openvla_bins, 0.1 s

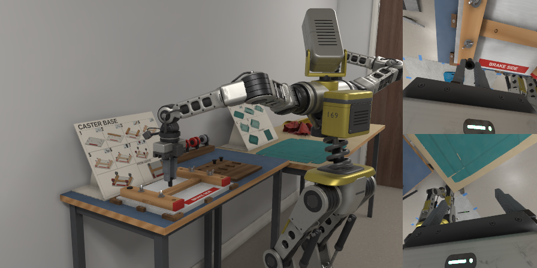R 661 -198 1987, 0 98 19, 80 -11 59, 110. L -103 141 1287, -1 98 19, 60 -15 79, 21. Base. Camera 506, 0 -98 -19

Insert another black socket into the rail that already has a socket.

128 128 128 128 128 128 255 128 128 128 128 128 128 1 128 128 131
